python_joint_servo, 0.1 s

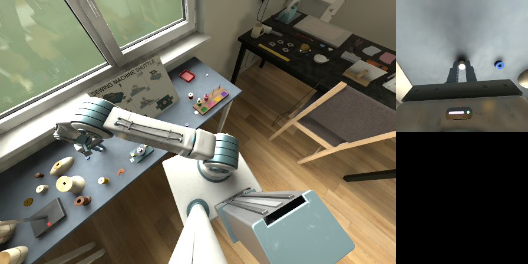R joints -55 67 1 64 -1 49 38, 437 538 19, 0 0 -100, -29 96 0, 15. Torso joints 535. Base. Camera -21 126 764, 39 -18 -90, -42 -91 0
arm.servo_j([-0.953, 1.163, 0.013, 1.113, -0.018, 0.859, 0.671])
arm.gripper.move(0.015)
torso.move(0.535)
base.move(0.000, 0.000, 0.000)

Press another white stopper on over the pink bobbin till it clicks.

arm.servo_j([-0.915, 1.062, 0.016, 1.285, -0.021, 0.788, 0.638])
arm.gripper.move(0.006)
